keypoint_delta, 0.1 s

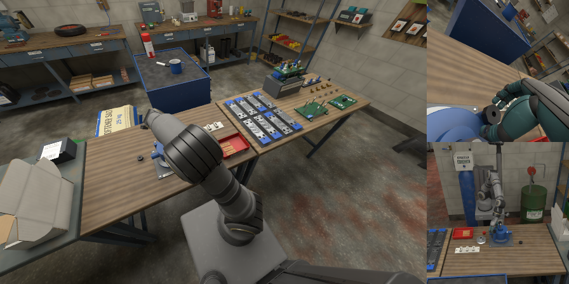R -193 531 483, 0 100 -1, 24 1 97, 38, tips 13 14 104, 20 65 105, 5 64 105. Base. Camera 660, 0 78 63, 100 0 0

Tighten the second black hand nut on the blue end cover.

R500500498533500499465499505t500500500i501500500m500499500 B500500500
